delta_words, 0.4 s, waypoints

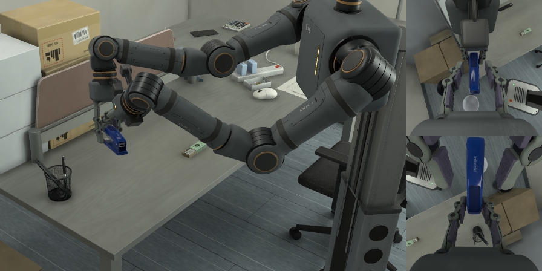R -216 803 1393, 7 94 -32, -89 -8 -45, 33. L -186 733 1348, -38 68 63, 89 8 45, 48. Camera 1196, 2 49 87, 100 -4 0

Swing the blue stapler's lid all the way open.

R right 1 down 1 away 1 tipaway 0 close 33 L left 1 down 2 away 1 tipaway 0
